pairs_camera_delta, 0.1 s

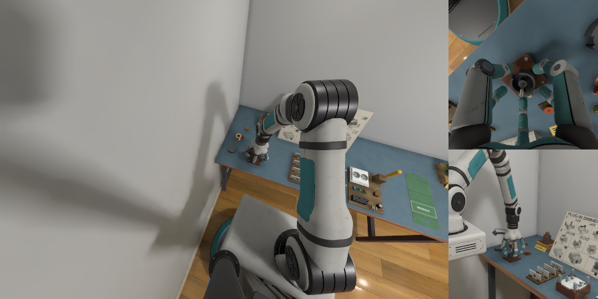R 187 36 958, -1 52 85, 36 -80 49, 65, tips 0 -40 147, 38 -13 147, 24 33 147, -24 33 147, -39 -13 147. Base. Camera 1738, 0 -49 -87

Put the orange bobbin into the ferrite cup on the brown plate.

position x=+1 y=-8 z=-13 grip=+1 thumb thumb_x=+0 thumb_y=-1 thumb_z=+0 index index_x=+0 index_y=+0 index_z=+0 middle middle_x=+0 middle_y=+0 middle_z=+0 ring ring_x=+0 ring_y=+0 ring_z=+0 little little_x=+0 little_y=+0 little_z=+0 | base forward=+0 left=+0 turn_left=+0.0
